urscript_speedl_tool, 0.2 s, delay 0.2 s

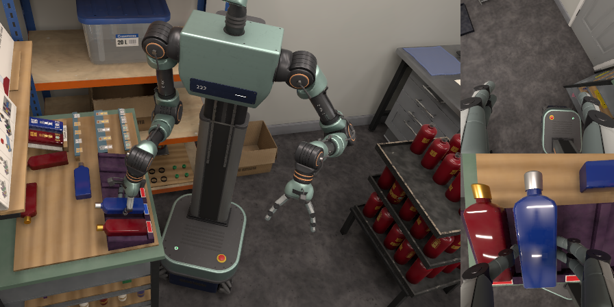R -226 1243 923, -25 97 -7, -29 0 96, 52, tips 0 -34 145, 12 35 146, -12 35 146. L 340 1080 785, -8 90 -43, -99 0 17, 126, tips 0 75 145, 12 -74 147, -12 -74 147. Base. Camera 1331, 9 71 70, 99 -13 0

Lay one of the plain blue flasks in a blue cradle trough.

speedl(in_tool([-0.004, -0.001, 0.024, 0.00, 0.00, 0.00]), a=5) # right
rq_move(181) # right
set_thumb([0.000, 0.000, 0.000]) # right
set_index([0.000, 0.000, 0.000]) # right
set_middle([0.000, 0.000, 0.000]) # right
speedl(in_tool([0.000, 0.000, 0.000, 0.00, 0.00, 0.00]), a=5) # left
rq_move(0) # left
set_thumb([0.000, 0.000, 0.000]) # left
set_index([0.000, 0.000, 0.000]) # left
set_middle([0.000, 0.000, 0.000]) # left
set_base([0.000, 0.000, 0.00])
